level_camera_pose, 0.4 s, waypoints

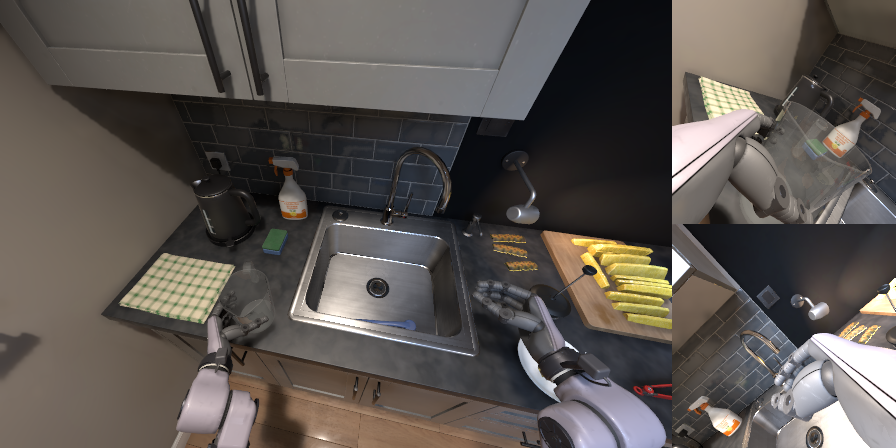R 296 451 243, -75 20 63, 64 0 77, 10, tips 15 34 124, 22 60 126, 5 59 125, -12 60 122, -31 61 109. L -230 610 283, 50 37 78, 84 0 -54, 96, tips 15 9 123, 26 -110 122, 5 -106 125, -16 -102 121, -39 -98 105. Base. Head 12 46. Camera 1615, 0 72 69, 100 0 0
R574613311425520563564500577010t500500500i500500500m500500500r500500500l500500500 L443653321550537578584500446096t500500500i500500500m500500500r500500500l500500500 B500500500 E500500

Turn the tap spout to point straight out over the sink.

Ri500500499 L448647323566537566571500429087t499477502i498526506m500524501r500505501
